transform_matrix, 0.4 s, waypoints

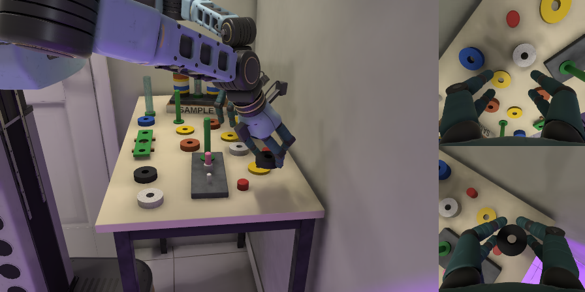R 577 -140 91, 39 32 -86, 64 -77 1, 13, tips 18 -15 129, 19 14 128, -19 31 131, -19 -31 131. L 504 79 86, -2 1 -100, -59 -81 1, 58, tips 19 37 131, 19 -37 131, -19 -37 131, -19 37 131. Base. Camera 467 -795 424, -1 90 -44, 100 1 0
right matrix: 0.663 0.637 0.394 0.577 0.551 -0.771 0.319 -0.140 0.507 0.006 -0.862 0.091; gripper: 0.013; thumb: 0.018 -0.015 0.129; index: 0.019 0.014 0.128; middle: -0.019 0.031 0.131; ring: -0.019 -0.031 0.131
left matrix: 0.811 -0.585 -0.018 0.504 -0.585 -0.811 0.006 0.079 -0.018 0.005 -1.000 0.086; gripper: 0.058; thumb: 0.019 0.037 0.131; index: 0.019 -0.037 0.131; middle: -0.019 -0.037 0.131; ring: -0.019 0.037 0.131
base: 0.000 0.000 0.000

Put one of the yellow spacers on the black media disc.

right matrix: 0.515 0.802 0.303 0.501 0.695 -0.597 0.401 -0.075 0.502 0.004 -0.865 0.155; gripper: 0.004; thumb: 0.018 -0.012 0.128; index: 0.019 0.008 0.127; middle: -0.019 0.012 0.127; ring: -0.019 -0.012 0.127
left matrix: 0.750 -0.661 -0.002 0.493 -0.661 -0.750 -0.005 0.124 0.002 0.005 -1.000 0.039; gripper: 0.057; index: 0.019 -0.036 0.131; ring: -0.019 0.038 0.131
